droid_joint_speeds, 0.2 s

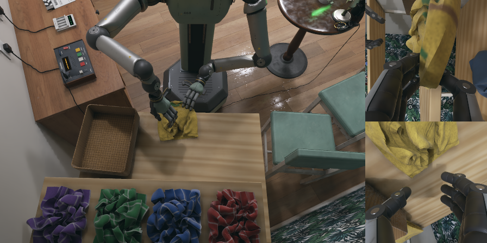R joints 91 39 -83 95 -78 -7 77, 629 -155 896, 30 18 -94, 34 90 28, 50, tips 0 -35 145, 23 33 147, 0 33 147, -23 33 147. L joints 36 23 -112 102 74 -27 27, 490 -52 753, 90 -43 -9, -8 5 -100, 8, tips 0 16 145, 23 -5 147, 0 -10 149, -23 -1 147. Torso joints 633. Base. Camera 1088 -35 2008, -38 -3 -93, -2 100 -3

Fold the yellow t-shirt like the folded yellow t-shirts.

[0.37, -0.32, -0.55, -0.43, 0.01, 0.44, -0.55, 0.60, 0.000, 0.000, 0.000, 0.000, 0.000, 0.000, 0.000, 0.000, 0.000, 0.000, 0.000, 0.000, -0.01, 0.00, 0.00, -0.02, 0.00, 0.01, 0.01, 1.00, 0.000, 0.000, 0.000, 0.000, 0.000, 0.000, 0.000, 0.000, 0.000, 0.000, 0.000, 0.000, 0.005, 0.000, 0.000, 0.00]
